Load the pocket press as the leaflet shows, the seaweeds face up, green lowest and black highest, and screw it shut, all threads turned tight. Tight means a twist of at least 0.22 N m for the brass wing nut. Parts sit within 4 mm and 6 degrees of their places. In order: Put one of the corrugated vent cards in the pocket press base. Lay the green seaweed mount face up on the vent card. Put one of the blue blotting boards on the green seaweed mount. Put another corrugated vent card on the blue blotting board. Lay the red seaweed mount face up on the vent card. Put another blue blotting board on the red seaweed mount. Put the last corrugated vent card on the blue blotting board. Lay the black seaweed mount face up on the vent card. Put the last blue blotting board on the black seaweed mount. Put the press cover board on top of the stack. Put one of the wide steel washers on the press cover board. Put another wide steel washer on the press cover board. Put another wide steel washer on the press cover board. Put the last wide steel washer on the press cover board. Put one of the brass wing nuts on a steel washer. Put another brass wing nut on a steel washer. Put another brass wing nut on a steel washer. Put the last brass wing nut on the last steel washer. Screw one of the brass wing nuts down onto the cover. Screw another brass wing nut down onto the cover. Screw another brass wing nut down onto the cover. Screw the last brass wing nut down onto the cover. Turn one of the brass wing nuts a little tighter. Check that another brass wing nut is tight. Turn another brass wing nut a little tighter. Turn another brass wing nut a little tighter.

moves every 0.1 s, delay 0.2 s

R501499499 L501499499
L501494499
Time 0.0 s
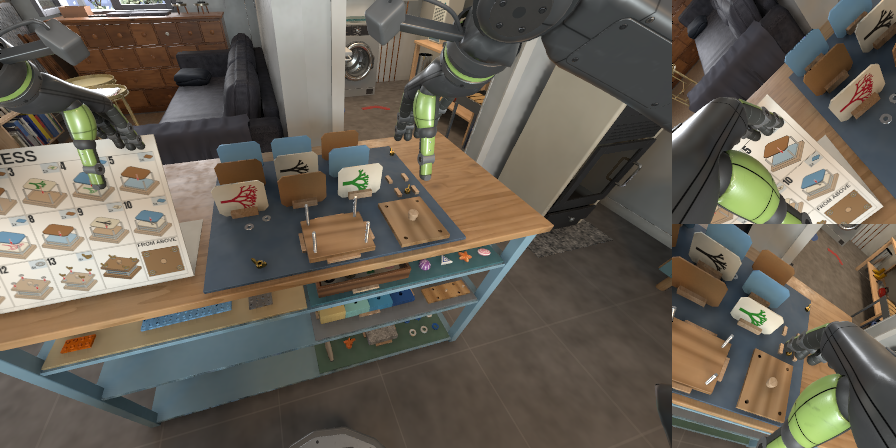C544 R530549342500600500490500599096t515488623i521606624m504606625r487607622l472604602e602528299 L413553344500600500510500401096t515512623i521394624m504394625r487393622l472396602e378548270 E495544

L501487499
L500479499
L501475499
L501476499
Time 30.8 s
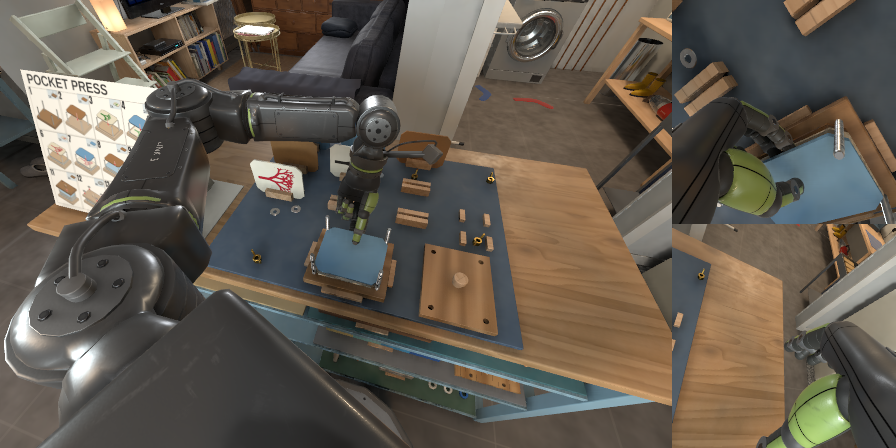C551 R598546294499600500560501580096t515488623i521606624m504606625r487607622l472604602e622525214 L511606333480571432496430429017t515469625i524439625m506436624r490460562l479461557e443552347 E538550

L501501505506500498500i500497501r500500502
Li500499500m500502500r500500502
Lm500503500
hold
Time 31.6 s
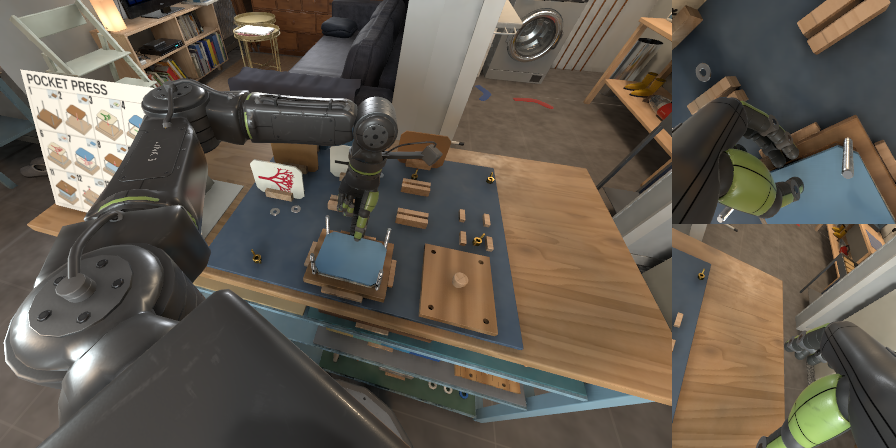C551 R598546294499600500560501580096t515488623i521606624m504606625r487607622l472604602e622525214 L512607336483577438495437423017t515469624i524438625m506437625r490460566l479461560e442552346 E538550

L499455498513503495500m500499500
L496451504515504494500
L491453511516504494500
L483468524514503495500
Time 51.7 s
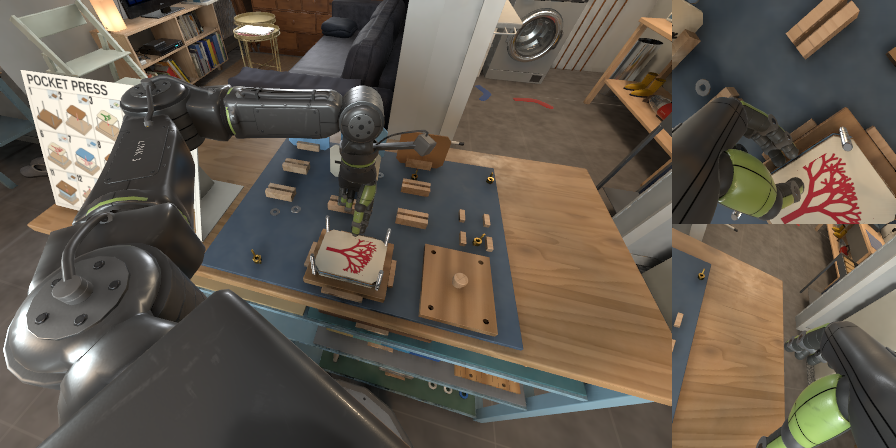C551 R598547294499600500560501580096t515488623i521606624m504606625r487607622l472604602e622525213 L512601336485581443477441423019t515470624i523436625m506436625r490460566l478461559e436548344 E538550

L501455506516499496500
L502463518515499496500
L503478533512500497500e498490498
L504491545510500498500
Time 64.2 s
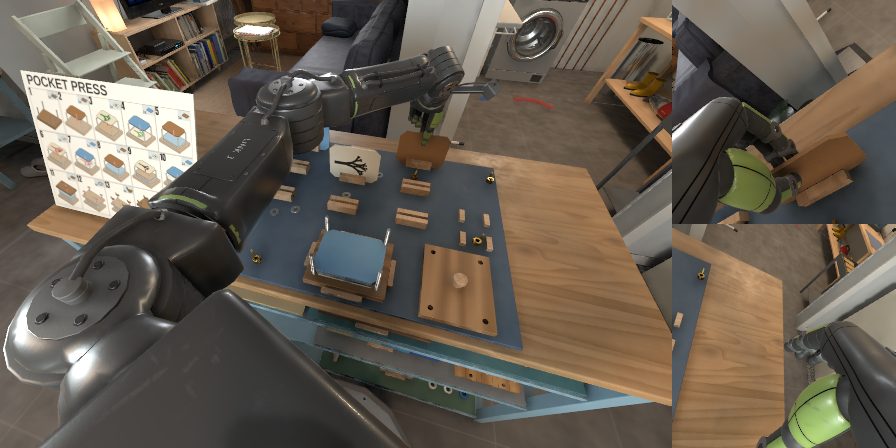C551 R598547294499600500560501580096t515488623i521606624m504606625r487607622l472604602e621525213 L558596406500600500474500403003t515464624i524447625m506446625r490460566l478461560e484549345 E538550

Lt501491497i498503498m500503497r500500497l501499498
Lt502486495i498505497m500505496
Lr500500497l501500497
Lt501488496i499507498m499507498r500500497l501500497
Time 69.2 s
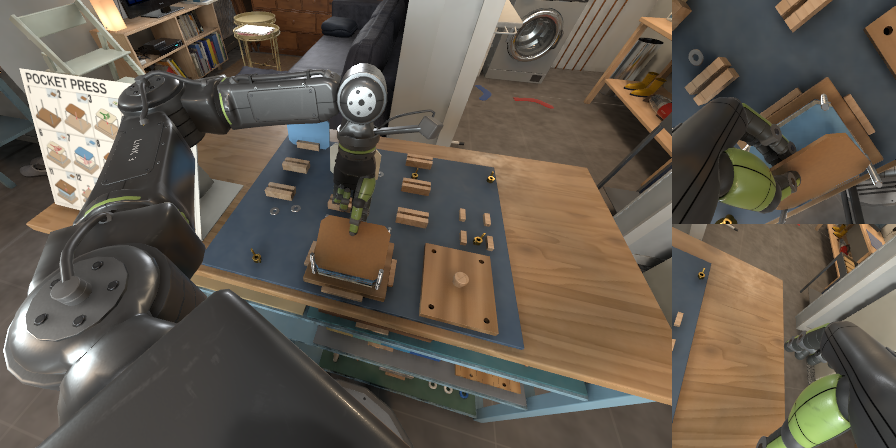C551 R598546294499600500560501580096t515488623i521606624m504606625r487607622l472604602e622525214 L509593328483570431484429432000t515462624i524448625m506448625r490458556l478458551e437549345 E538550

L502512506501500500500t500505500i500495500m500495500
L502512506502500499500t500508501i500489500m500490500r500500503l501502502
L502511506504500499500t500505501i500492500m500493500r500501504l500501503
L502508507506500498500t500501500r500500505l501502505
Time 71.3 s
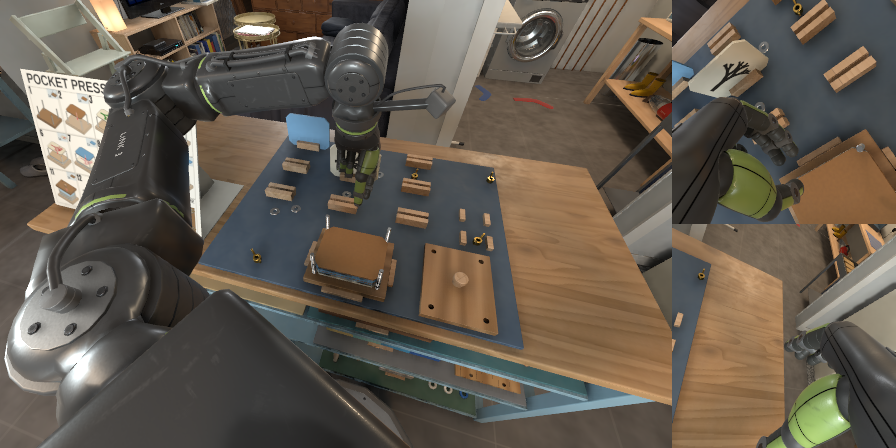C550 R598547294499600500560500580096t515488623i521606624m504606625r487607622l472604602e622525214 L512580343493595470477469408020t514471624i524435625m506436625r490460566l479461559e434542344 E538550

L500502552511500497500e493505498
L500501551511500497500e496506499
L500501550511501497500e496504499
L500505549510501497500
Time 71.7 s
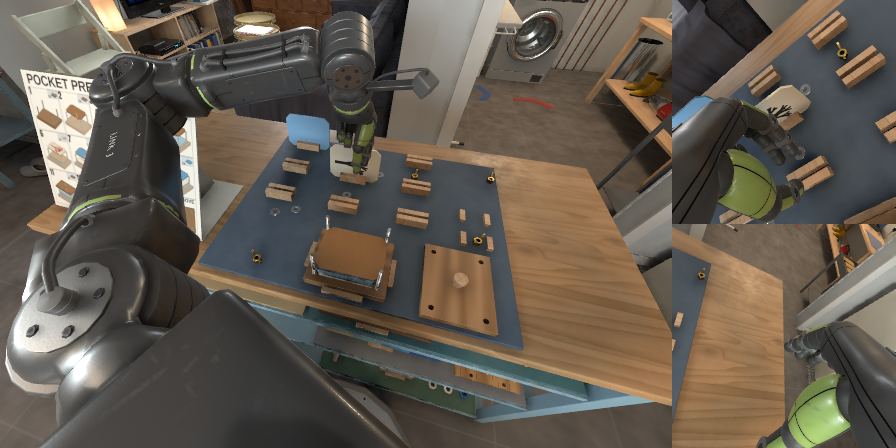C551 R598547294499600500560501580096t515488623i521606624m504606625r487607622l472604602e622525214 L512580362496599484475484405020t514471624i524435625m506436625r490460566l479461559e432544343 E538550

L500508545509500497500
L500512534
L500511522
L500507510
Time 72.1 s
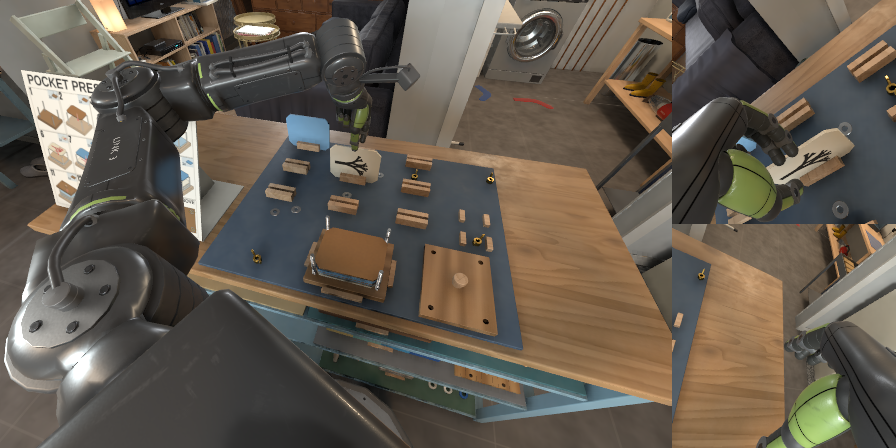C551 R598547294500600500560500580096t515488623i521606624m504606625r487607622l472604602e622525214 L512583384500600498474498403020t514471624i524435625m506436625r490460566l479461559e431546343 E538550

hold
hold
L500499498501500500500
L500499499
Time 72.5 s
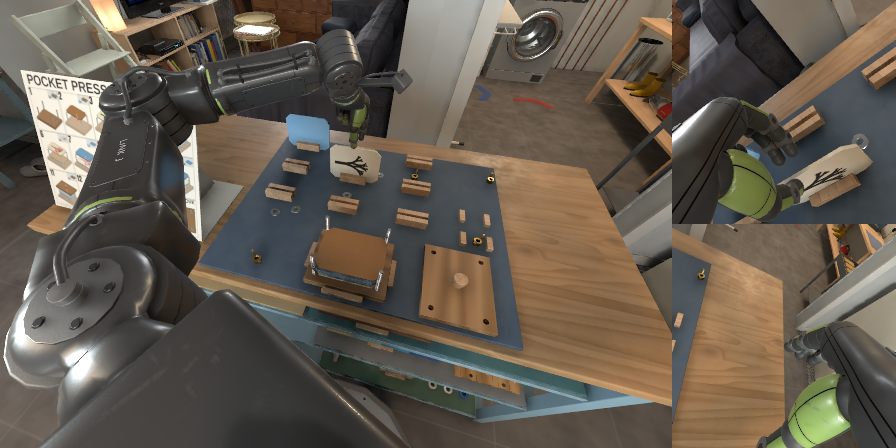C551 R598547294499600500560501580096t515488623i521606624m504606625r487607622l472604602e622525213 L512586390500600500474500403020t514471624i524435625m506436625r490460566l479461559e432547343 E538550

hold
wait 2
L501498498
hold
L501498498
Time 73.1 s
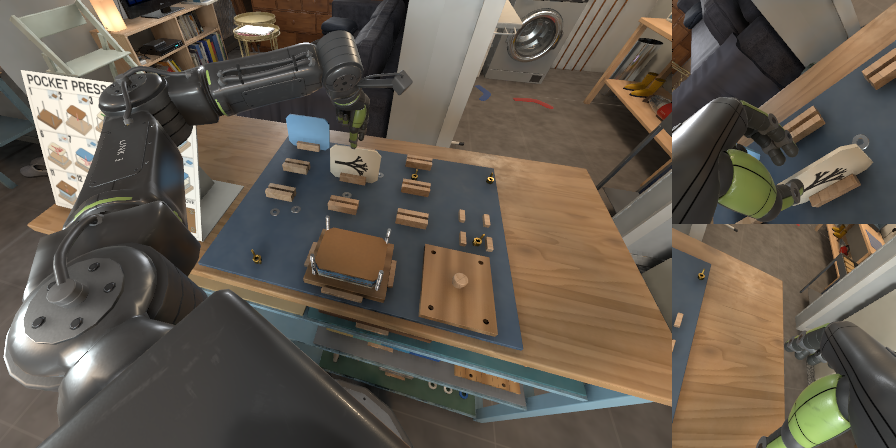C551 R598547294499600500560501580096t515488623i521606624m504606625r487607622l472604602e622525213 L512586390500600500474500403020t514471624i524435625m506436625r490460566l479461559e432548343 E538550

hold
hold
hold
L499509500
L498519501t501496500i500505500m500505500
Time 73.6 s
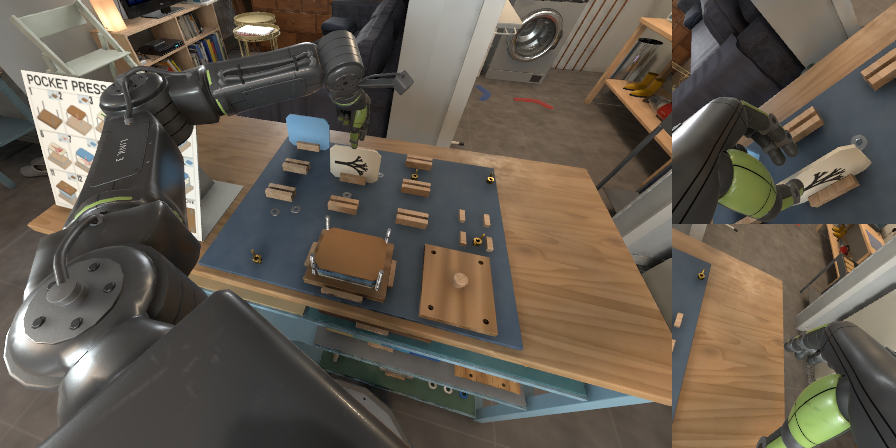C551 R598547294499600500560501580096t515488623i521606624m504606625r487607622l472604602e622525213 L512586390500600500474500403020t514471624i524435625m506436625r490460566l479461559e432548343 E538550

L498523501
L499520500i500505500m500505500
L500511499t500497501i500505500m500505500
L500503498i500505500m500505500
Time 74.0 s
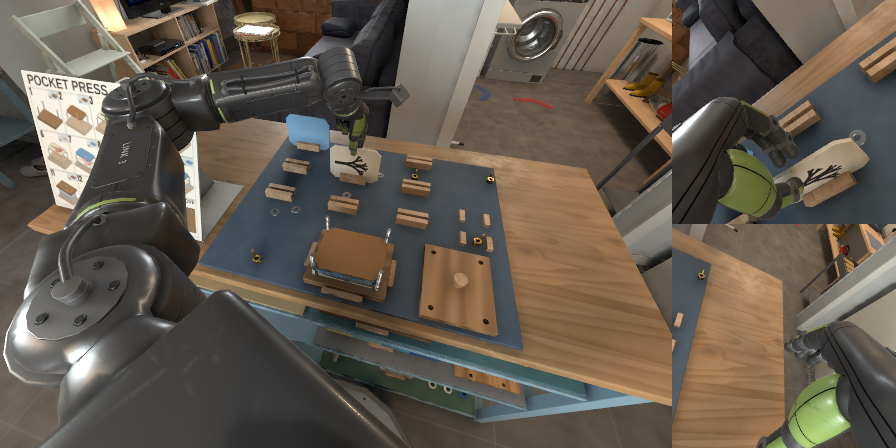C551 R598547294499600500560501580096t515488623i521606624m504606625r487607622l472604602e622526213 L512593390500600500474500403014t515468624i524439625m506439625r490460566l479461559e432550343 E538550

Lt500496500i500506500m500505500
Lt500494500i499506500m500505500
Lt500494500i499505500m500505500
Lt500499499i499502499m500501499
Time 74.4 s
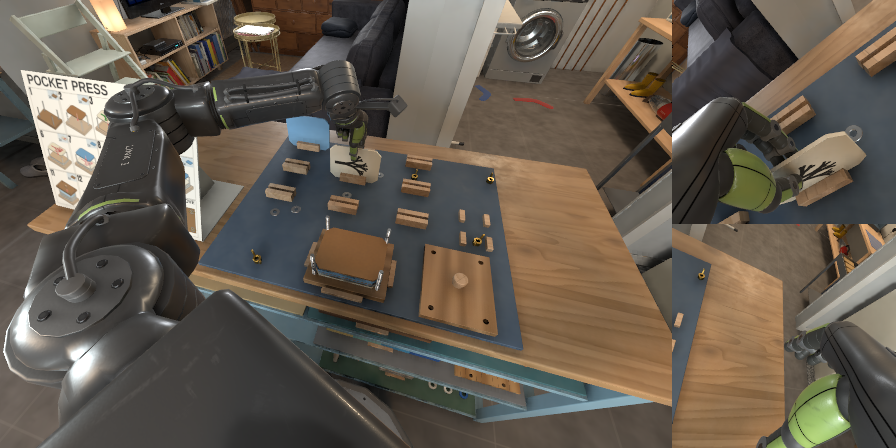C551 R598547294499600500560501580096t515488623i521606624m504606625r487607622l472604602e622525213 L512596390500600500474500403005t515465625i524445626m506445625r490460566l479461559e432551343 E538550

Lt500494497i499503498m499503498r500500499
Lt501488495i499505497m499505497r500500497l500500498
L500497499t502485495i499506498m499506497l501500497
L500489499r500500497
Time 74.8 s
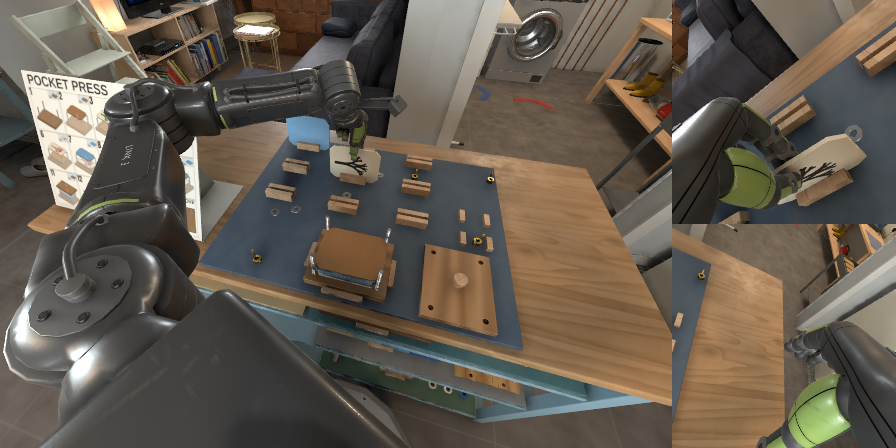C551 R598547294499600500560501580096t515488623i521606624m504606625r487607622l472604602e622525213 L512596390500600500474500403001t515464625i523447625m506447625r490460566l479461559e432551343 E538550

L500478499i498507498r500500497l501499497
L500469499i498507497m500506497
L500464498499500500500t501487495r500500497l500500498e504487501
L501461492496500501500r500500497l500500498e505484501
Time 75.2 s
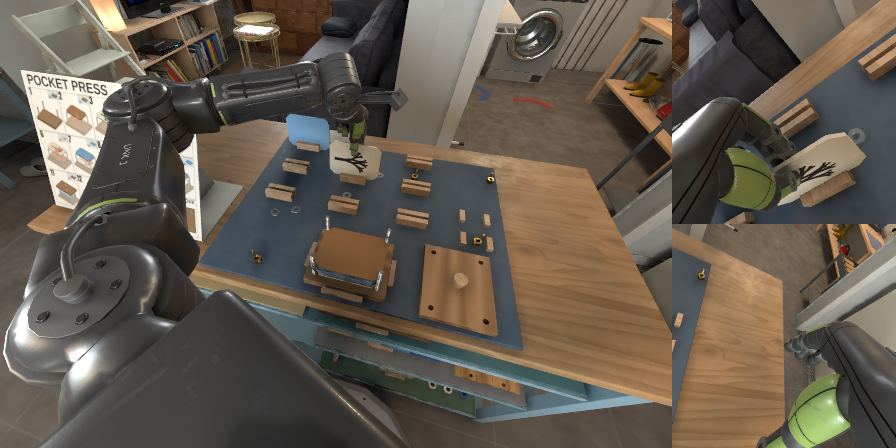C551 R598547294499600500560501580096t515488623i521606624m504606625r487607622l472604602e622525213 L512592390500600500474500403000t515462624i524448626m506447625r490460562l479461556e432550343 E538550

L501460485493500502500e509483502
L502471476489500504500r500499497l500499498
L502485468485500505500
L502497464483500505500
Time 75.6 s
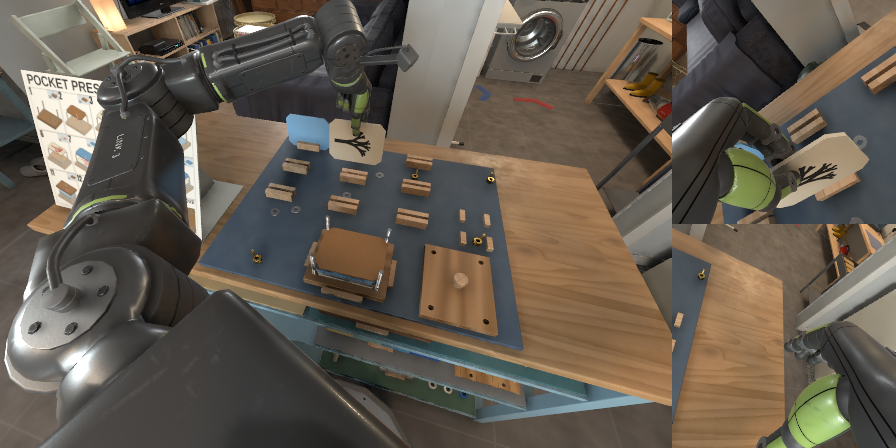C551 R598547294500600500560501580096t515488623i521606624m504606625r487607622l472604602e622525213 L512575386499600493474493404000t515462624i524448625m506447625r490460559l479461553e435542344 E538550

L501500464483500505500r499499499l500499499
L501501464483500505500
L501502463483500505500
L500504461483500505500r500499499l500499499
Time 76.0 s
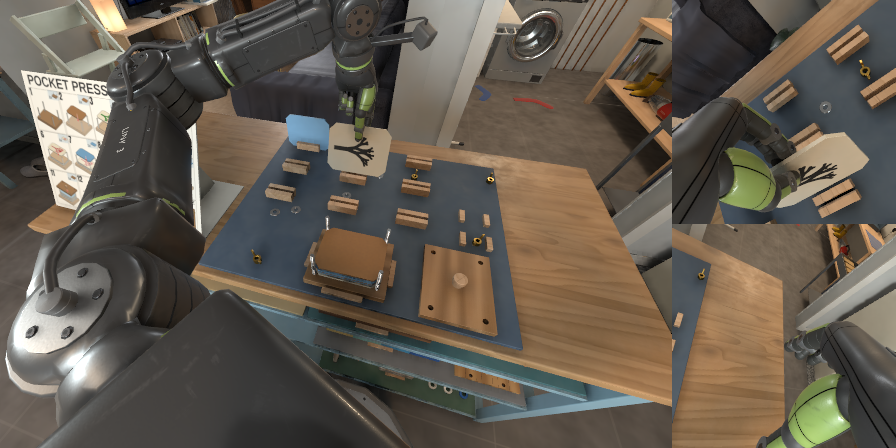C551 R598547294499600500560501580096t515488623i521606624m504606625r487607622l472604602e622526213 L513573372493596472475471408000t515462624i524448625m506447625r490459557l479460552e438541345 E538550

L499505459483500505500e504501501
L497507457483500504500e500501500
L496508455483500504500
L494509456483499505500
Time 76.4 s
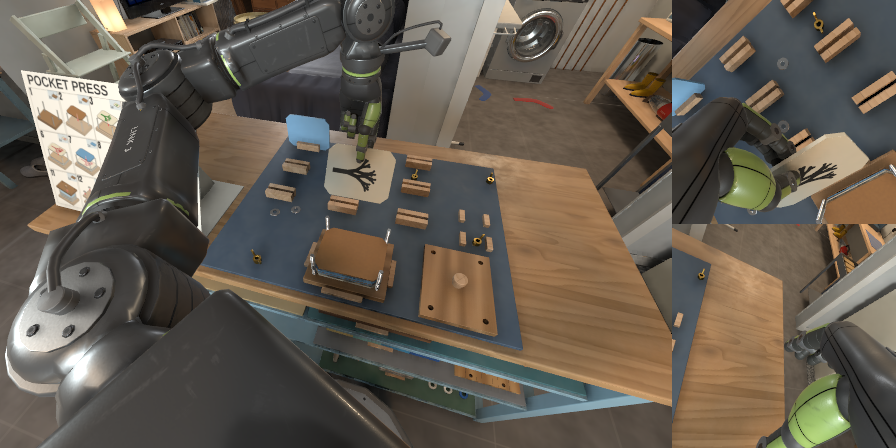C551 R598547294499600500560501580096t515488623i521606624m504606625r487607622l472604602e622526213 L513575355486585449478447418000t515462624i524448625m506447625r490458556l478458551e441541345 E538550

L494509458485499505500
L496507467488500503500
L498505478492500502500
L499502489496500501500
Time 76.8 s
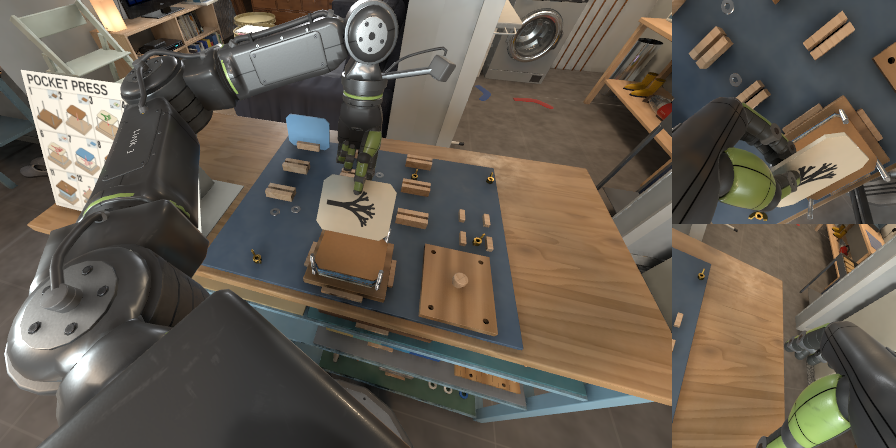C551 R598547294499600500560500580096t515488623i521606624m504606625r487607622l472604602e622525214 L511578336482570431483428432000t515462624i524448625m506447625r490457556l478458551e441544346 E538550

L499500495
hold
hold
L500499500
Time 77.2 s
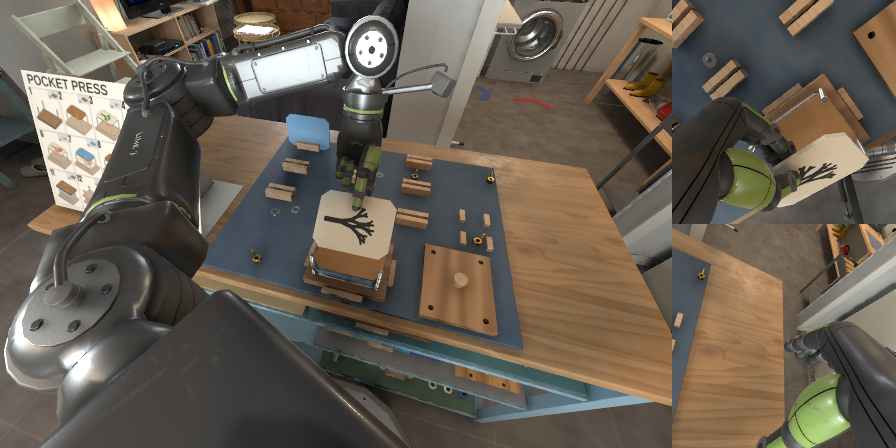C551 R598547294499600500560501580096t515488623i521606624m504606625r487607622l472604602e622525214 L510579330480564426484423438000t515462624i524448625m506447625r490457556l478458551e440545346 E538550

hold
L500504498502500500500
L500514496505500500500
L500522496506501500500
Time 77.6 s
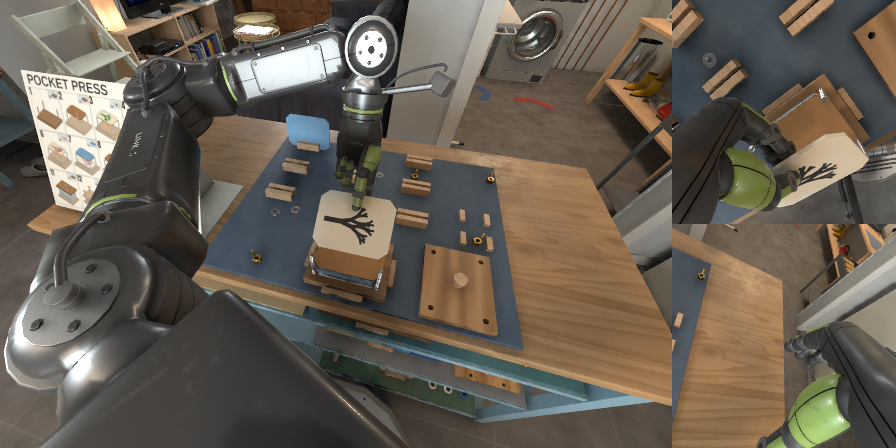C551 R598547294499600500560501580096t515488623i521606624m504606625r487607622l472604602e622525214 L510580330480564426484423438000t515462624i524448625m506447625r490457556l478458551e440545346 E538550

L499524496
L499521496501500500500
L498514495
L498507495
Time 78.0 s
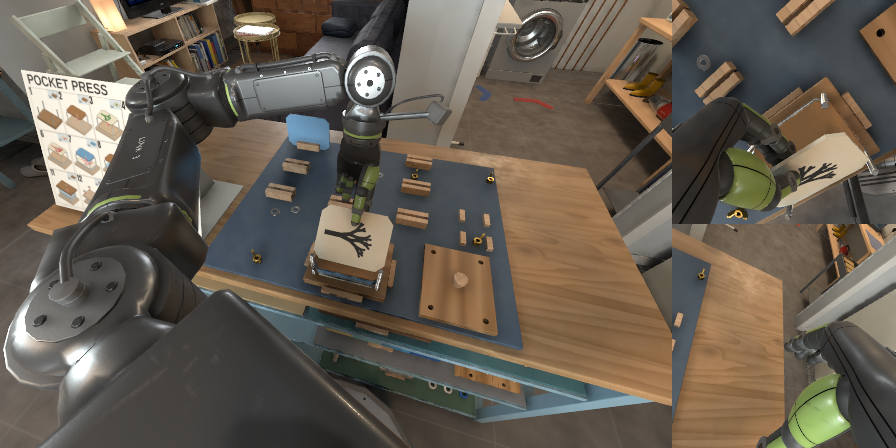C551 R598547294499600500560501580096t515488623i521606624m504606625r487607622l472604602e622525214 L510589329480568430483427434000t515462624i524448625m506447625r490457556l478458551e440548346 E538550

L499502497
L500502500t501494498i499503499m500503498
L501505503t501500500i500501500m500501500
L501508505t500502500i500498500m500498500
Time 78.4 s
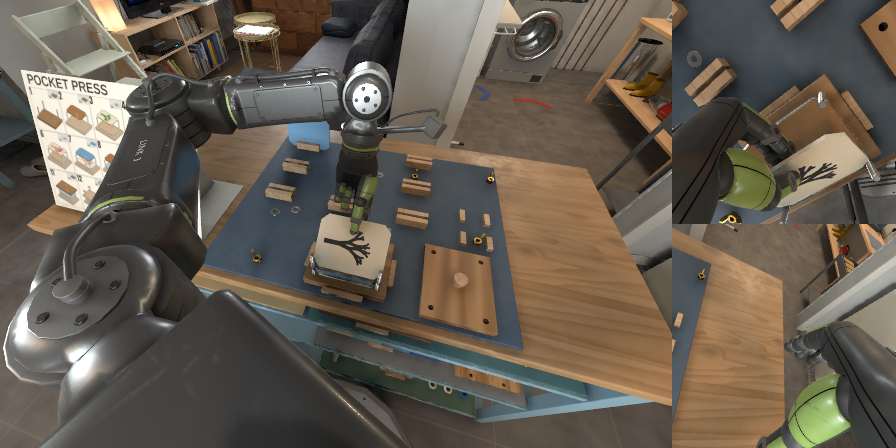C551 R598547294499600500560500580096t515488623i521606624m504606625r487607622l472604602e622525214 L510593328480569430483427433000t515462624i524448625m507447625r490457556l478458551e439550345 E538550

L502511506t500504500i500496500m500496500
L502512506501500499500t500507500i501488501m500491500r500501502l500501501
L502512506503500499500t500507500i500491500m500492500r500502506l501502505
L501510507505500499500t500502500i500495500r500501505l500501504
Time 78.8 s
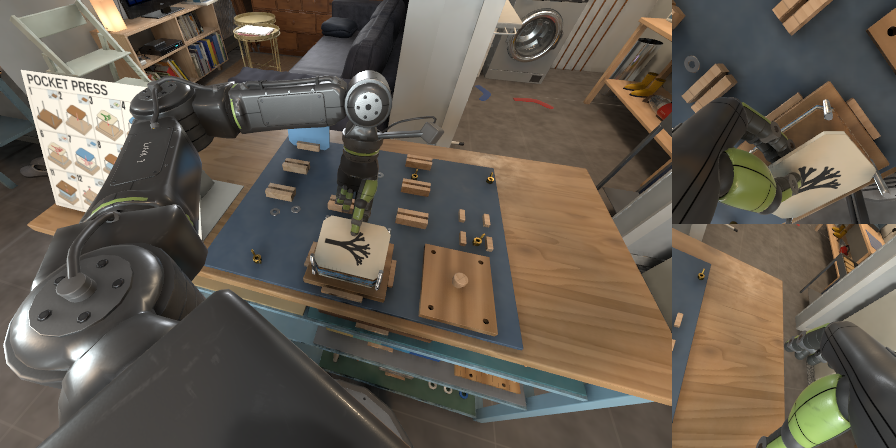C551 R598547294499600500560501580096t515488623i521606624m504606625r487607622l472604602e622525214 L510597330480569430483427433006t515465624i524445625m507444625r490457556l478458551e439551346 E538550

L502506507507500498500r500501503l501502504
L502502507508500497500r500500502l501501504
L502501508508500497500r500500502l501501504
L502501506506500498500r500500502
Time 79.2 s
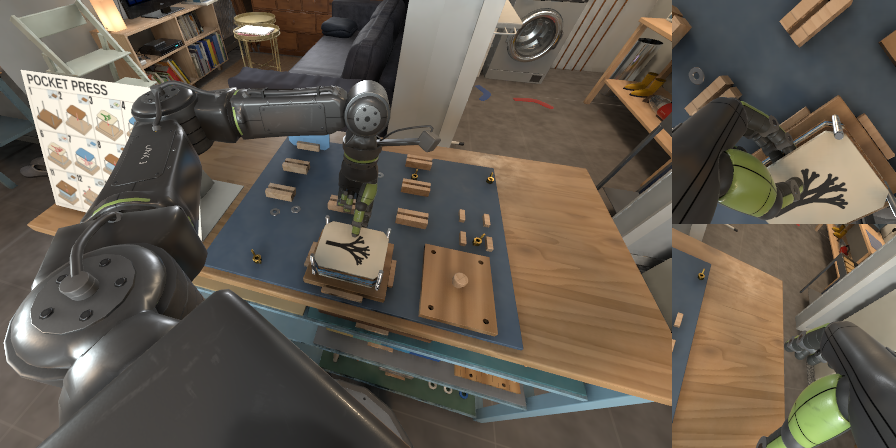C551 R598547294499600500560501580096t515488623i521606624m504606625r487607622l472604602e622525214 L511601334481574436482433428015t515469624i524439625m507439625r490459561l478461555e439552345 E538550

Li500498500r500500502
L500499500501500500500r500500502l500500501
Lr500500502
Lr500500502
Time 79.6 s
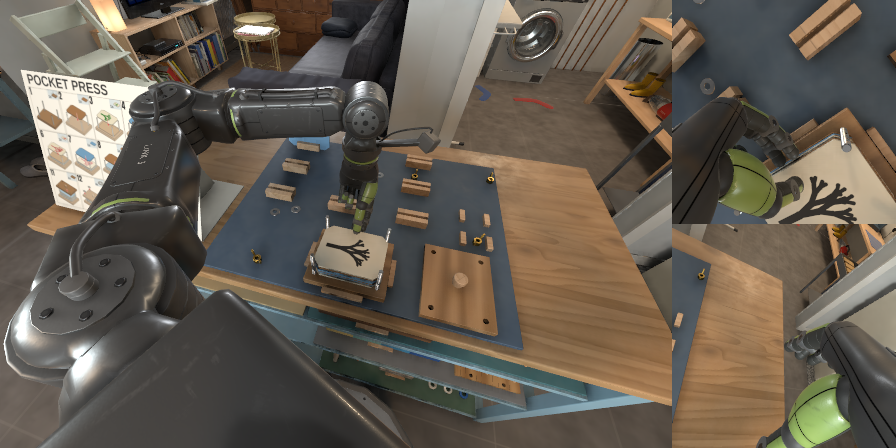C551 R598547294499600500560501580096t515488623i521606624m504606625r487607622l472604602e622525214 L512602336483579441480439424016t515468624i524438625m507437625r490459564l479461559e438552345 E538550

hold
hold
L499500499
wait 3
L500488499504500499500t500502500i500498500m500498500e498492500
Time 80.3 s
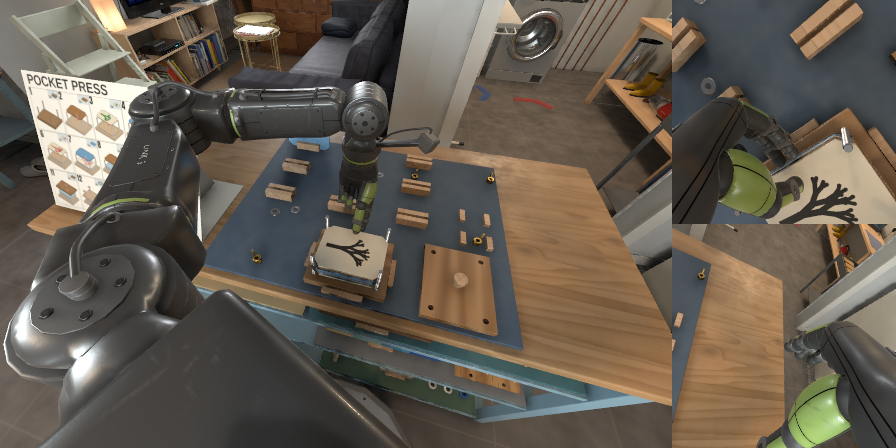C551 R598547294499600500560501580096t515488623i521606624m504606625r487607622l472604602e622525214 L512602336483579441480439424016t515468624i524438625m507437625r490459566l478461559e438552345 E538550

L499476498507500498500e498487499
L499465498511500497500e497485499
L499461498514500496500e497483498
L496459506516500495500
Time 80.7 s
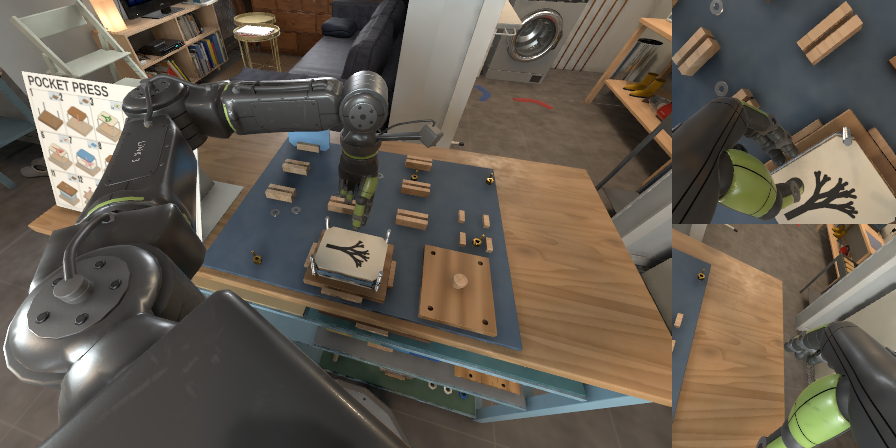C551 R598547294499600500560501580096t515488623i521606624m504606625r487607622l472604602e622526213 L512594336485585449479447418020t515470624i524436625m507436625r490459566l478461559e437548345 E538550

L492465516516500496500
L488477531512500496500
L485491542508501497500
L483499547506500498500
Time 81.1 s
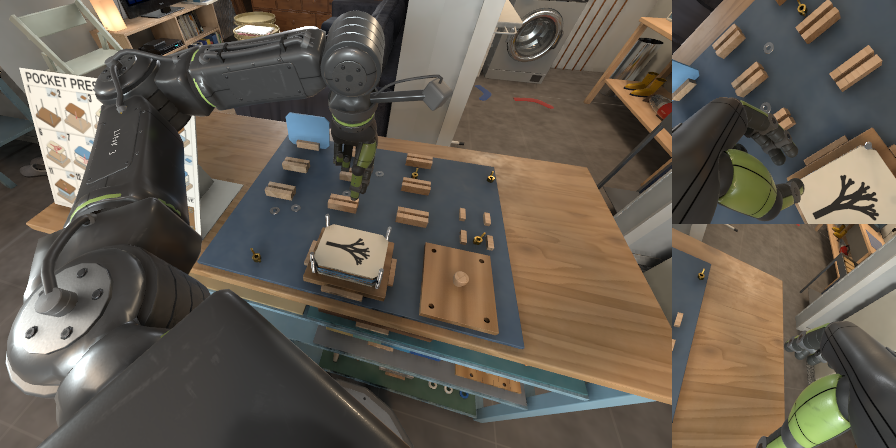C550 R598545294499600500560500580096t515488623i521606624m504606625r487607622l472604602e621525214 L510579342491594467476466409020t515470624i524436625m507436625r490459566l478461559e434542344 E538550

L482500548506500499500
L482500547507500498500e484503493
L483500547507500498500e487502494
L483500547506500498500e490502495
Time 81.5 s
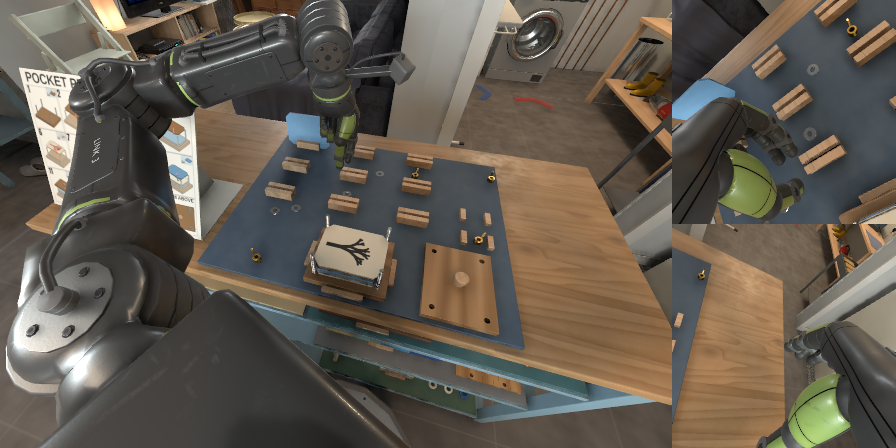C551 R598546294499600500560501580096t515488623i521606624m504606625r487607622l472604602e622525214 L503579363493597476475475406020t515470624i524436625m507435625r490459566l478461559e427544340 E538550

L483501547506500498500e494504497
L484500547507500498500e496503498
L483500547507500498500e498502499
L483500548507500498500
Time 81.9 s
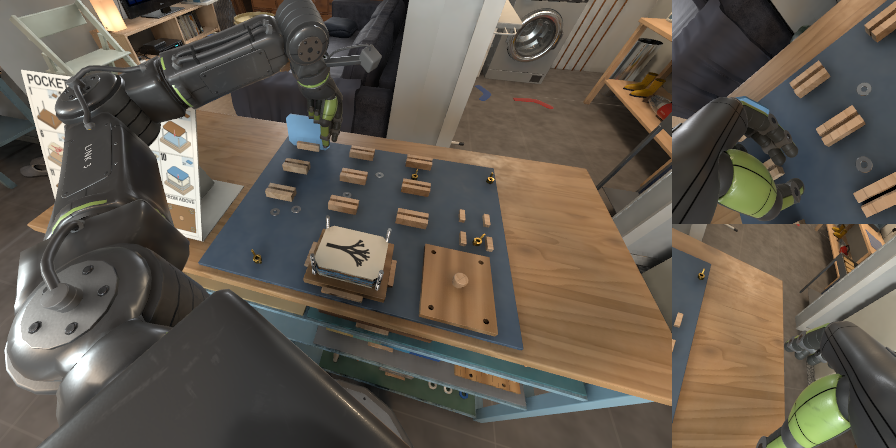C551 R598547294500600500560500580096t515488623i521606624m504606625r487607622l472604602e622526214 L495581384496599484475484405020t515470624i524436625m507435625r490459566l478461559e422546338 E538550

L483499548507500498500
L484499547507500498500
L484500546506500498500
L485503544505500498500
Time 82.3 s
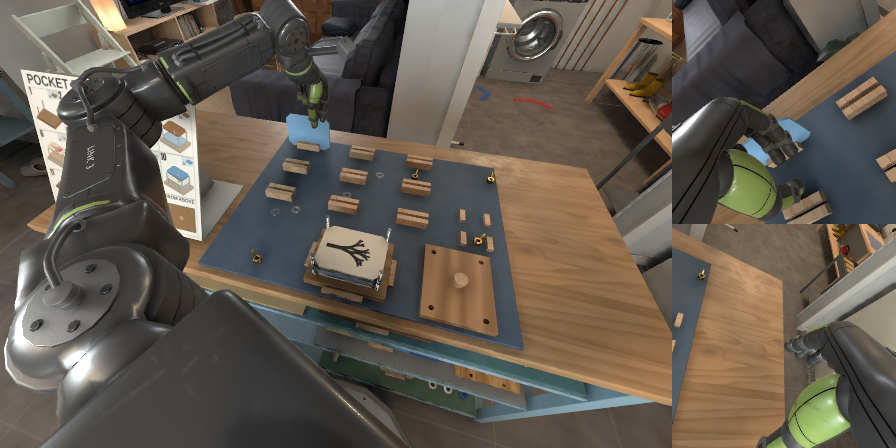C551 R598547294500600500560500580096t515488623i521606624m504606625r487607622l472604602e622525213 L487581405498600493474493404020t515470624i524436625m507435625r490459566l478461559e422547338 E538550

L487506541505500498500
L491509530
L495509518
L498505508
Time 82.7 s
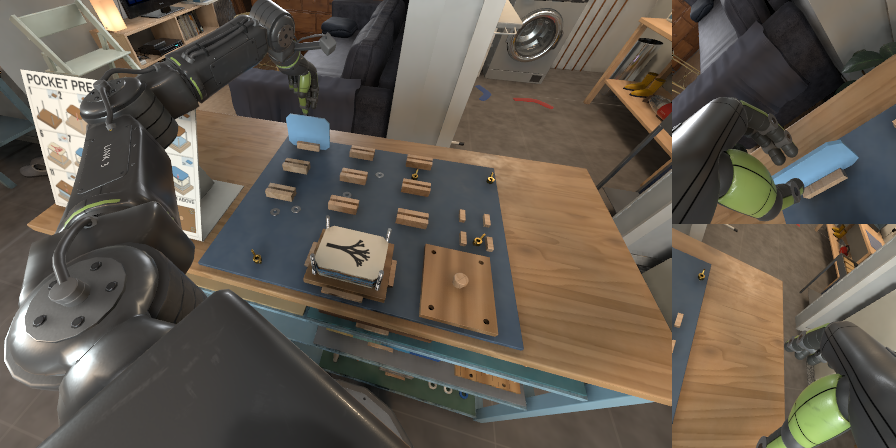C551 R598547294500600500560500580096t515488623i521606624m504606625r487607622l472604602e622525213 L480584424500600499474499403020t515470624i524436625m507435625r490459566l478461559e427548341 E538550

hold
hold
hold
L500499499
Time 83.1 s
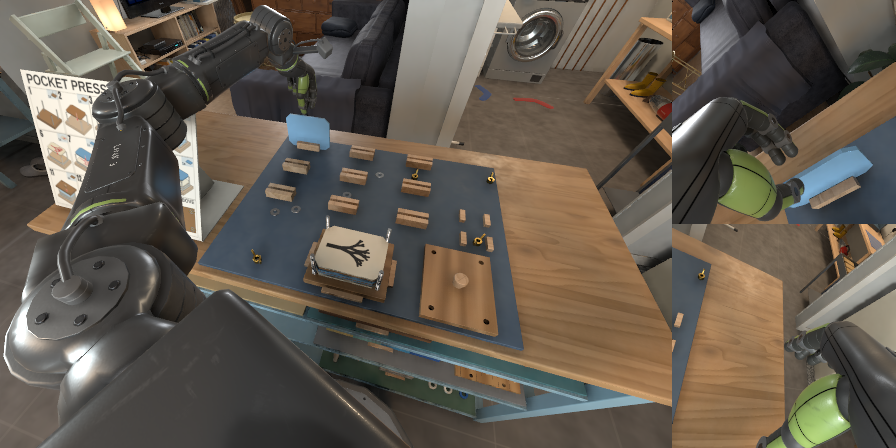C551 R598547294500600500560500580096t515488623i521606624m504606625r487607622l472604602e622525213 L479586427500600500474500403020t515470624i524436625m507435625r490459566l478461559e429549342 E538550

hold
L500504498
L498514498
L497521499500500501500t500496500i500505500m500505500e497505500
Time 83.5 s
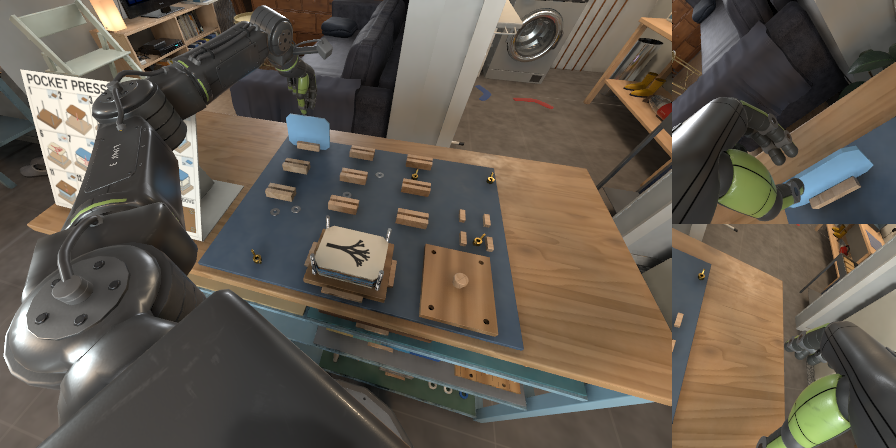C551 R598547294500600500560501580096t515488623i521606624m504606625r487607622l472604602e622525213 L479587427500600500474500403020t515470624i524436625m507435625r490459566l478461559e429549342 E538550

L499522499e498503499
L501516498t500496500i500505500m500505500
Lt500497500i500505500m500505500
L500500498t500497500i500505500m500505500
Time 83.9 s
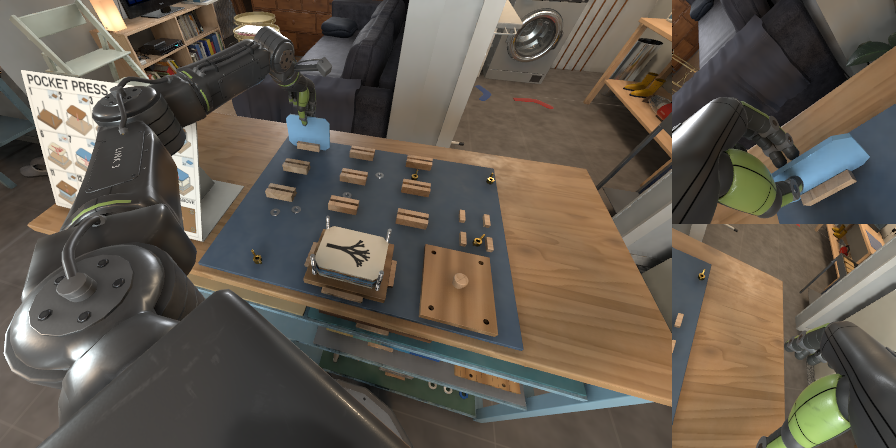C551 R598547294500600500560500580096t515488623i521606624m504606625r487607622l472604602e622526213 L479595427499600500474500403013t515467624i524440625m507440625r490459566l478461559e429551341 E538550

Lt500497500i500505500m500505500
Lt500497500i500505500m500505500
Lt500496500i500505500m500505500
Lt500498499i500502499m499501499
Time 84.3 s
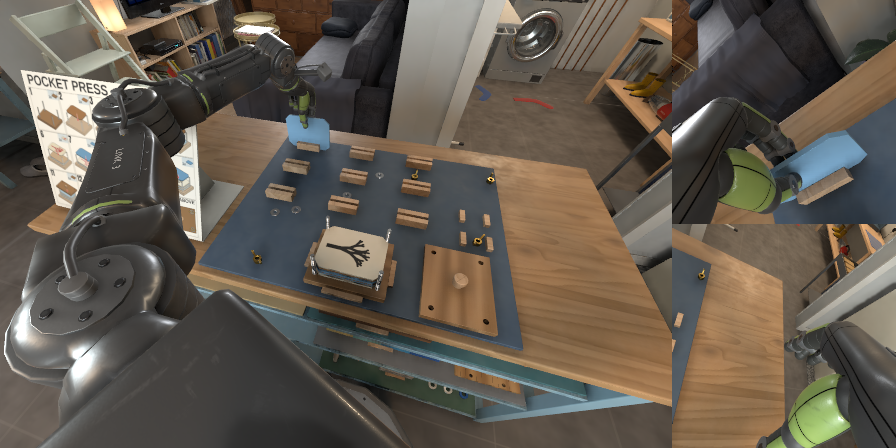C551 R598547294500600500560501580096t515488623i521606624m504606625r487607622l472604602e622526213 L479596427499600500474500403004t515464624i524446626m507446626r490459566l478461559e428552341 E538550

Lt501492497i499503498m499503498r500500498l500500499
Lt501487495i498505497m499505496r500500497l501500497
Lt501486496
Lt501487496i498506498m500506497r500500497l501499497
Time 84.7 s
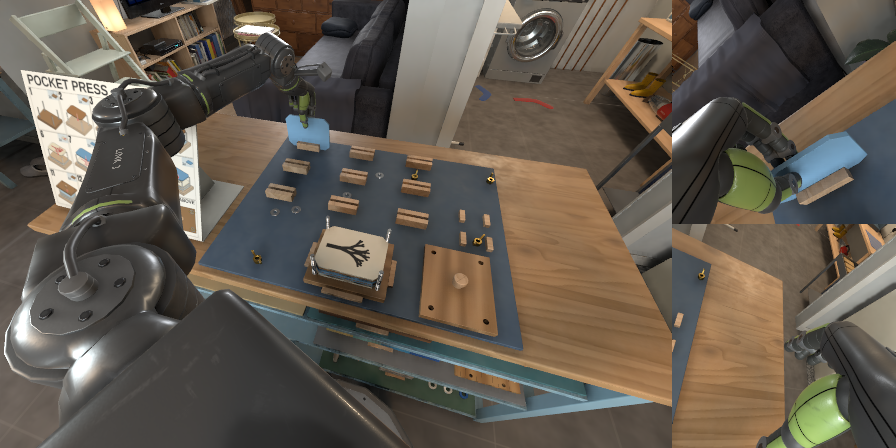C551 R598547294500600500560501580096t515488623i521606624m504606625r487607622l472604602e622526213 L479596427499600500474500403001t515463624i524447625m506447625r490459564l479461558e428552341 E538550

L501497499r500500497l501499497
hold
Li499507497r500500497l500500498
L501498498
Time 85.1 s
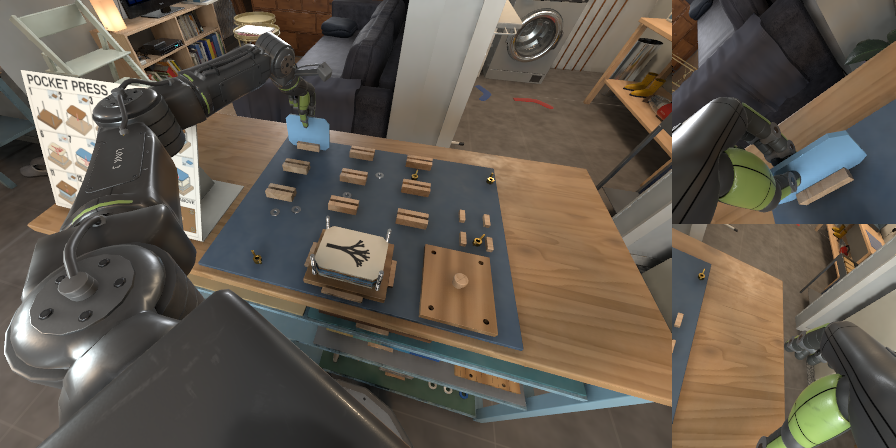C551 R598547294500600500560501580096t515488623i521606624m504606625r487607622l472604602e622526213 L479596427500600500474500403001t515462624i523447625m507447625r490459561l479460555e428552341 E538550

Lr500499497l500500498
L500496498
L500487499
L500476499r499499498l500499499
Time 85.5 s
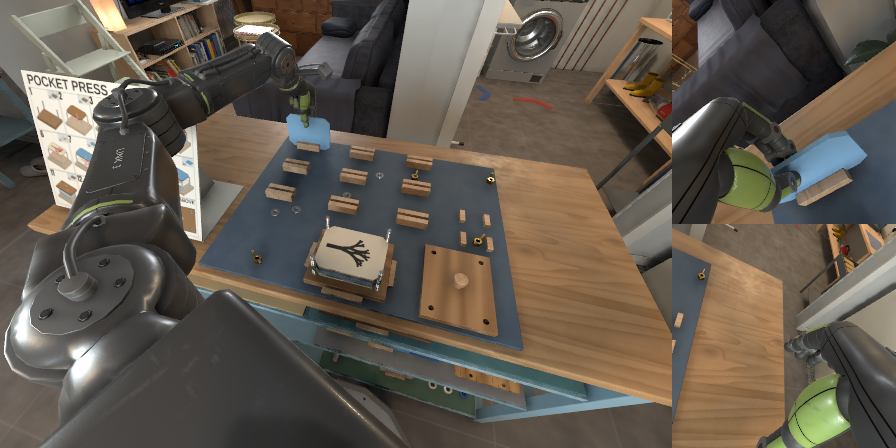C551 R598547294500600500560501580096t515488623i521606624m504606625r487607622l472604602e622526213 L479596427499600500474500403000t515462624i524447625m507447625r490459558l479460553e428552341 E538550

L500467498
L501461496
L505462485497500501500
L509467472494500502500m499507497r500499499l500499499
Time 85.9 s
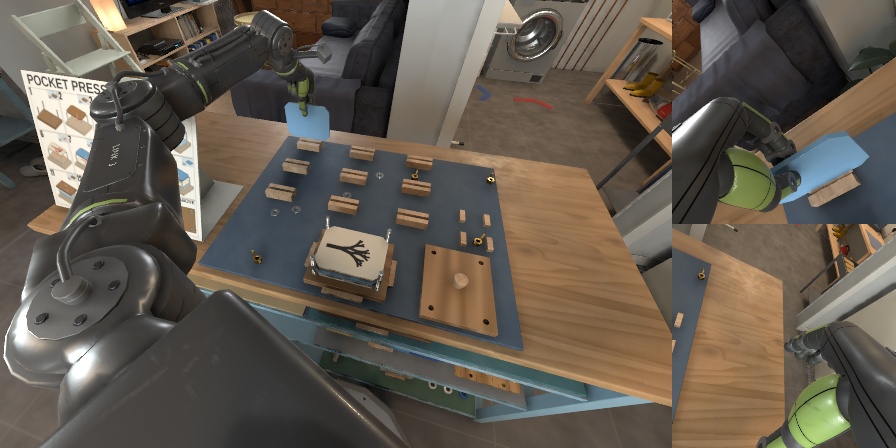C551 R598547294500600500560501580096t515488623i521606624m504606625r487607622l472604602e622526213 L479586427500600500474500403000t515462624i524447625m507446625r490458556l478459552e429549342 E538550

L514480459491500503500
L516492452489500503500
L517499450489500503500e495494497
L516501450489500503500e498495499
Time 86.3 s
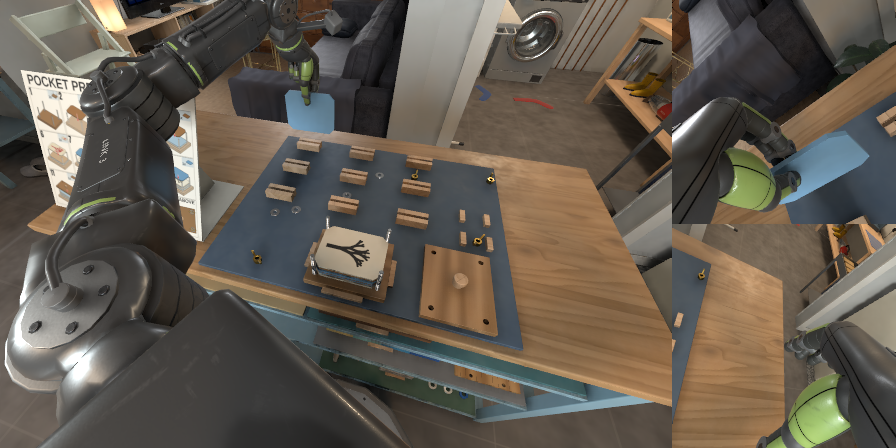C551 R598547294499600500560501580096t515488623i521606624m504606625r487607622l472604602e622526213 L484575411497599488474488404000t515462624i524447625m507447625r490457555l478458551e428545341 E538550

L516501449488500503500
L517501448487500503500
L518501448488500503500
L518501449488500504500
